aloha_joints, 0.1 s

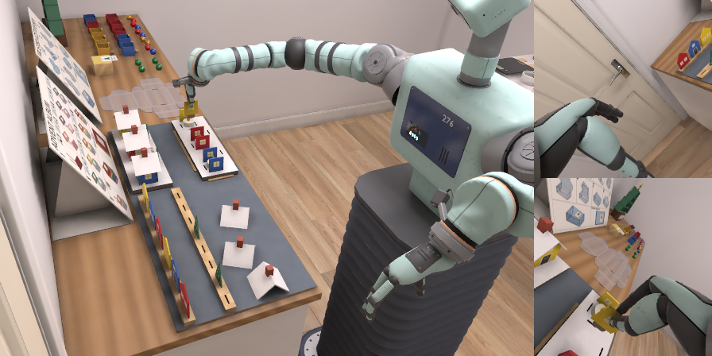R joints 29 74 -22 81 77 -119 137, 436 -624 139, 0 -6 -100, -7 -100 6, 0, tips 13 33 104, 14 44 105, 5 37 55. L joints 69 104 -56 133 98 -74 77, 405 315 285, 0 0 -100, -100 0 0, 81, tips 13 10 103, 18 -89 104, 3 -90 105. Torso joints 318. Base. Camera 813 634 849, -37 -70 -60, -91 41 8
[1.208, 1.814, -0.969, 2.327, 1.716, -1.290, 1.348, 1.00, 0.013, 0.010, 0.103, 0.018, -0.089, 0.104, 0.003, -0.090, 0.105, 0.505, 1.294, -0.385, 1.413, 1.346, -2.073, 2.391, 0.00, 0.013, 0.033, 0.104, 0.014, 0.044, 0.105, 0.005, 0.037, 0.055, 0.318, 0.000, 0.000, 0.000]

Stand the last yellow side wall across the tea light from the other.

[1.208, 1.814, -0.969, 2.326, 1.716, -1.290, 1.348, 1.00, 0.013, 0.010, 0.103, 0.018, -0.089, 0.104, 0.003, -0.090, 0.105, 0.499, 1.256, -0.406, 1.298, 1.256, -1.975, 2.342, 0.00, 0.014, 0.039, 0.103, 0.015, 0.038, 0.103, 0.005, 0.037, 0.054, 0.318, 0.000, 0.000, 0.000]
